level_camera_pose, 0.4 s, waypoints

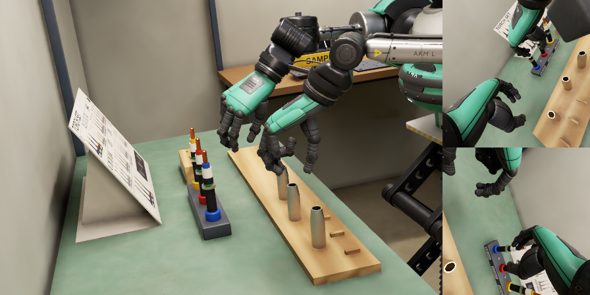R 0 335 1011, -24 93 29, -77 0 -64, 34, tips 15 22 125, 24 71 126, 7 71 126, -10 41 66, -21 39 60. L 83 339 851, 0 100 -1, 95 0 -31, 34, tips 15 -22 124, 24 -71 125, 6 -71 125, -10 -40 66, -21 -39 59. Base. Camera 519, -4 32 95, 99 12 0
R500584503476593529423500436034t500500500i500500500m500500500r500500500l500500500 L521585463500600499595500469034t500500500i500500500m500500500r500500500l500500500 B500500500

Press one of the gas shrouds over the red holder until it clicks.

R520597501498600504426501433034r500500499 L521585463500600499595499469034r500499499l500500499
